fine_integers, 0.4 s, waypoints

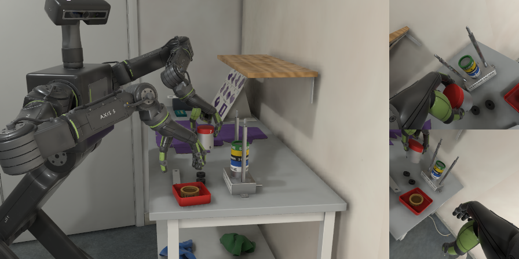R 410 -249 172, 1 0 -100, 86 52 1, 71, tips 15 4 124, 21 90 126, 4 90 125, -12 90 122, -27 90 109. L 433 97 164, 1 1 -100, -97 -25 -1, 50, tips 16 -14 125, 24 -79 125, 6 -79 125, -11 -43 56, -22 -42 51. Base. Camera 598 -1274 558, -14 95 -27, 99 15 0
41025,-24863,17167,15398,27329,123,7096,1501,386,12428,2129,8963,12553,379,9002,12537,-1207,9040,12179,-2733,9041,10878,43315,9709,16368,-24760,19146,-44,5030,1554,-1381,12457,2398,-7913,12545,647,-7909,12527,-1055,-4329,5551,-2220,-4218,5054,0,0,0

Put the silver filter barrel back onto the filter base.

41005,-24860,17120,15400,27333,116,7091,1526,406,12448,2125,8984,12552,382,9022,12539,-1211,9077,12180,-2759,9203,10909,46070,3622,21386,-24746,19171,-80,3530,1706,-3646,12047,2258,-6775,12330,628,-6662,12221,-1078,-4361,5538,-2177,-4216,5046,17,-1,-1
